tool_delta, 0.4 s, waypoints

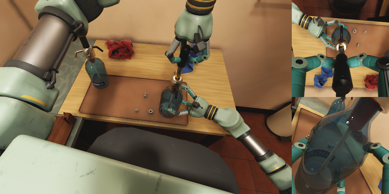R 131 547 348, -80 20 56, 57 -3 82, 106, tips 0 -72 145, 49 28 148, -47 29 147. L 117 305 336, 0 100 0, -89 0 -45, 21, tips 0 21 132, 15 -8 132, -16 -8 132. Base. Head 14 57. Camera 1471, 0 84 54, 100 0 0

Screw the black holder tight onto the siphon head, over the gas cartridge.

R499499500500501501484t501543498i480473494m509474497 L500500528500500482485t500491495i489506492m510508492 B500500500
